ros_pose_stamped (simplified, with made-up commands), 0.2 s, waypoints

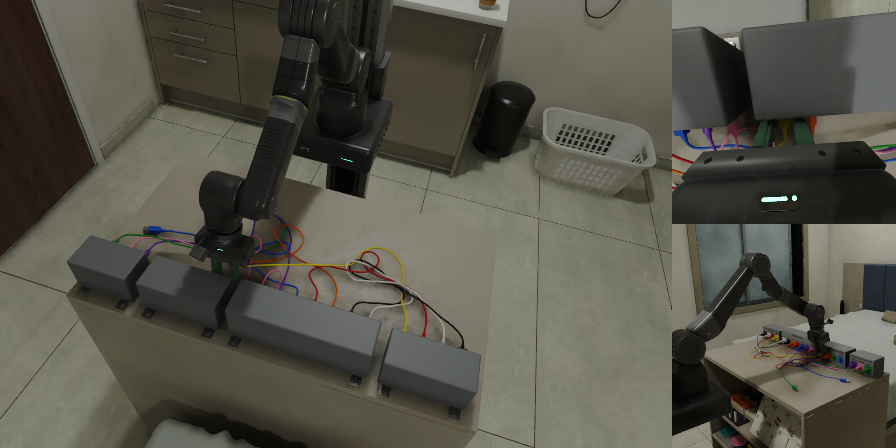R 712 -57 893, 17 0 -99, 0 -100 0, 25. Base. Camera 1232 287 1739, -66 -15 -74, -30 95 7
pose: {position: {x: 0.7118, y: -0.0566, z: 0.8934}, orientation: {x: -0.996, y: -0.002, z: -0.087, w: 0.001}}
gripper: {position: 0.0247}
base: {forward: 0.0000, left: 0.0000, turn_left: 0.000}

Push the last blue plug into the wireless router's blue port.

pose: {position: {x: 0.7030, y: -0.0595, z: 0.9093}, orientation: {x: -0.996, y: 0.006, z: -0.086, w: 0.001}}
base: {forward: 0.0001, left: 0.0000, turn_left: 0.000}
